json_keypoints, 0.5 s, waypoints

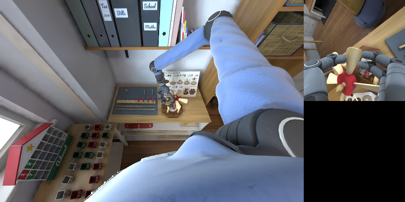R 574 -389 201, -56 -11 -82, 72 42 -55, 32, tips 0 -30 159, 15 28 160, -15 20 161. Base. Head -23 53. Camera 126 -37 972, 55 -23 -80, -39 -92 0
{"arm": {"points": [641.1, -375.8, 299.5, 555.3, -400.4, 215.1, 593.0, -378.6, 186.6], "thumb": [0.0, -30.4, 159.2], "index": [15.2, 27.9, 160.3], "middle": [-15.2, 20.4, 160.7]}, "base": [0.0, 0.0, 0.000], "head": [-0.403, 0.926]}

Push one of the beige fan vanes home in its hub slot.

{"arm": {"points": [640.9, -377.7, 300.2, 560.6, -399.1, 211.8, 587.5, -383.5, 191.4], "thumb": [0.0, -25.4, 157.2], "index": [15.2, 22.9, 158.2], "middle": [-15.2, 17.2, 159.2]}, "head": [-0.401, 0.925]}
